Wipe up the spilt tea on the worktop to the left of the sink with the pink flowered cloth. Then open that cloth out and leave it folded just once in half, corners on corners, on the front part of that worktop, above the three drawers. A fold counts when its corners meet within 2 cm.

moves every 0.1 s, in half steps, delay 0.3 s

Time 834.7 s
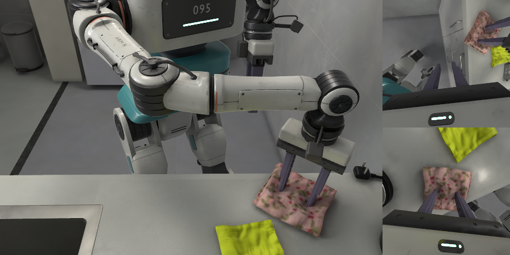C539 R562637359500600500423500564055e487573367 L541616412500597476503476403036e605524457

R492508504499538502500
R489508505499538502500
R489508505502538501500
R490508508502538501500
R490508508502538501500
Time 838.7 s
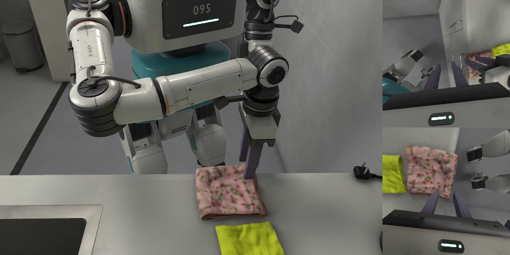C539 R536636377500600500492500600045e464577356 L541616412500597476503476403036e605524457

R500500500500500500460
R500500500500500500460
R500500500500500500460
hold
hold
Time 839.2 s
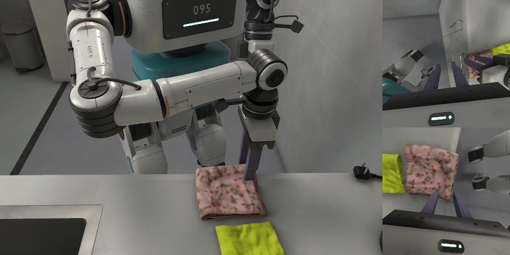C539 R536637376500600500492500600045e464577356 L541616412500597476503476403036e605524457

R500500500500500500490
R500500500500500500495
hold
hold
hold
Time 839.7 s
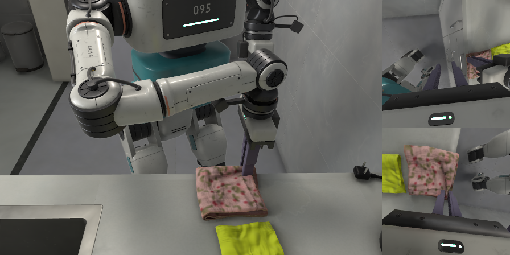C539 R536636376500600500492500600012e464577356 L541616412500597476503476403036e605524457

hold
hold
hold
hold
Le505510496
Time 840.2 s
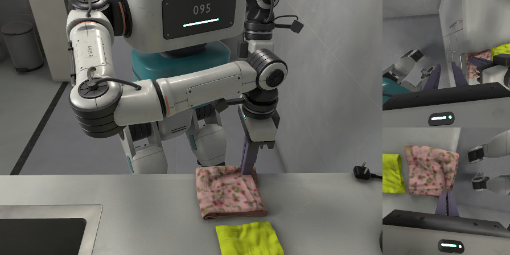C539 R536636376500600500492500600003e464577356 L541616412500597476503476403036e605524457

Le514528490
R500500500 Le519542486
Le520548484
L500500500e517546485
R492488497500508500500 L498502496e512536486
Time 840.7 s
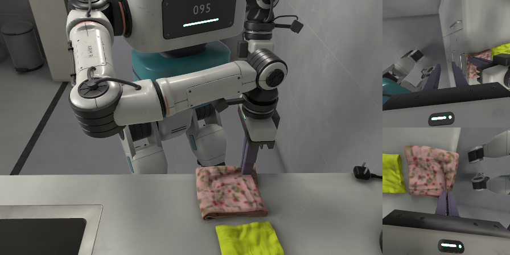C539 R536636376500600500492500600003e464577356 L541616412500597476503476403036e607529455

R483470493500522500500 L498504489496500499500
R473448487501536498500 L497504486493500500500
R463432483501548498500e464454489 L497502486493500500500
R458430480502556501500e460440488 L497504486494500498500e503520488
R459436475502560501500e461446494 L497506486494500498500e510552481
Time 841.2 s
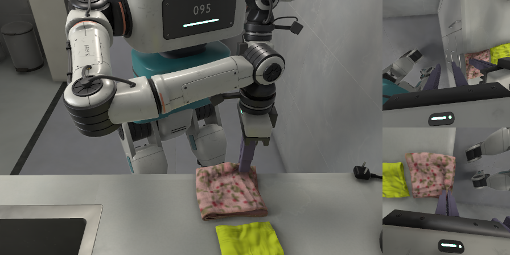C539 R532630375501600500508500600003e460574355 L540617410500596473503473404036e610537452

R461446472501560503500e459448497 L496506481491502499500e514594471
R465454470499562502500e462454499 L495506475488502499500e510636463
R468460469500564500500e464470500 L497508472487498501500e502622472
R469462467502562501500 L498508467486496500500e494562484
R466464468502562501500e466466504 L496508466484498499500
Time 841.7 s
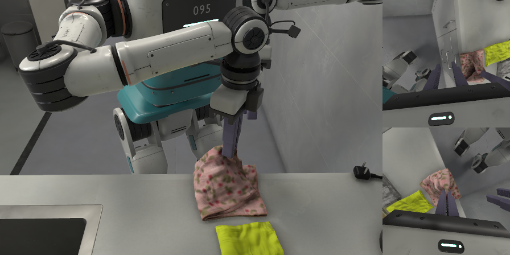C539 R522614369501600500555500583003e451562353 L539618405501594467502467406036e611548447

R466464468500562500500e462460506 L495508468484500499500
R467472474499562502500e465472506 L495510471487500498500e496522492
R466486480499562502500e468486505 L495512471488500499500
R465494484499562502500 L497514472490500501500
R466496487500562500500 L498514474493500500500
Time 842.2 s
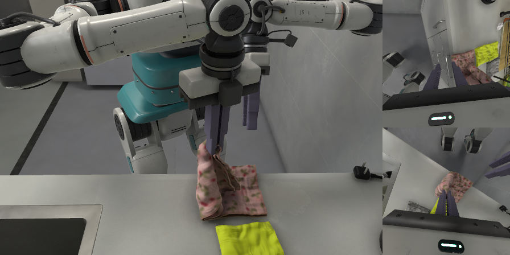C539 R513604360501600500593499537003e440553354 L538620397501589454503454411036e611566443

R467496485500564500500 L498516477493500500500e497522498
R465498484500564500500 L497516476493500500500e492542497
R466502490502562501500 L498516477494500498500e492546497
R466506494502562501500 L499514480494500498500e497534501
R468510498499562502500 L500514486e494528501
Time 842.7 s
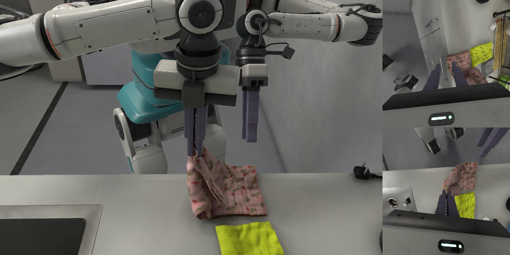C539 R502602355501600500596499471003e428551356 L537625389502585447503447415036e609575441

R472516503499562502500 L499510490e496526502
R472520506500562500500 L500508493e496524502
R471520505500562500500 L499510494e499518502
R476514503500552500500 L500508493e498520503
R483510503502538501500 L502508494e497524505
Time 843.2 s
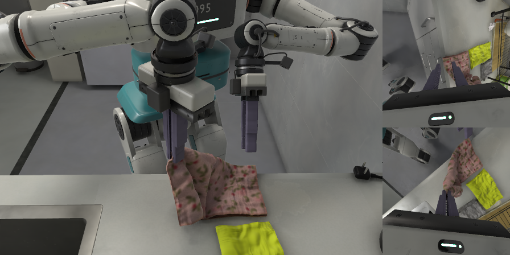C539 R494606355500600499563500422003e420551358 L537628385502583445503445417036e608583442

R489508502502524501500 L499506497e498518503
hold
L500500500
hold
hold
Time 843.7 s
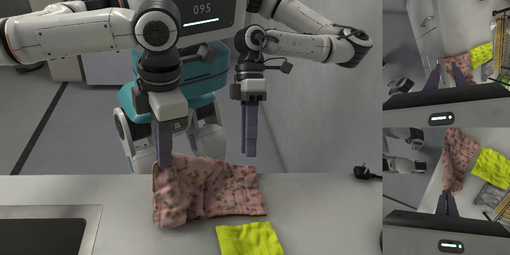C539 R489609356500600500536500407003e415552359 L537630384502583445503444417036e607587442

hold
R500498500498500499500
hold
hold
hold
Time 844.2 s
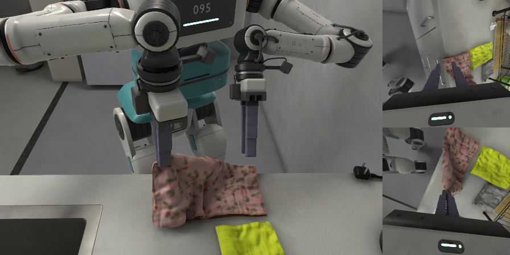C539 R489609356500600500536500407003e415552359 L537630384502583445503445417036e607587442

hold
hold
hold
hold
hold
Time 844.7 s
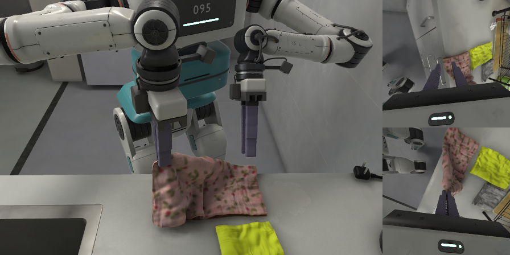C539 R489608356500600499536499407003e415552359 L537630384502583445503445417036e607587442

hold
hold
hold
hold
hold
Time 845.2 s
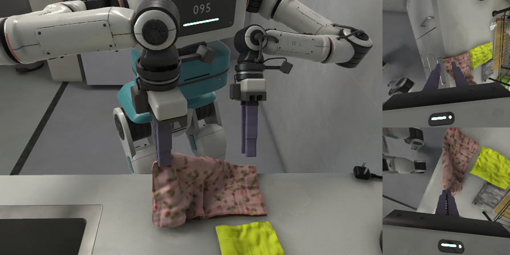C539 R489608356500600499536499407003e415552359 L537630384502583445503445417036e607587442

hold
hold
hold
L504512491
L507522483499500502500
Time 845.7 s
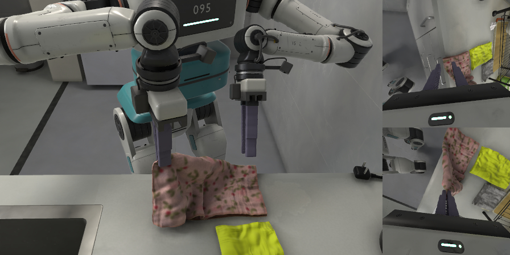C539 R489608356500600499536499407003e415552359 L537630384502583445503445417036e607587442

L509526479e503526514
L509526479e497536515
L509526482e497528512
L507520486498502499500
L504512491
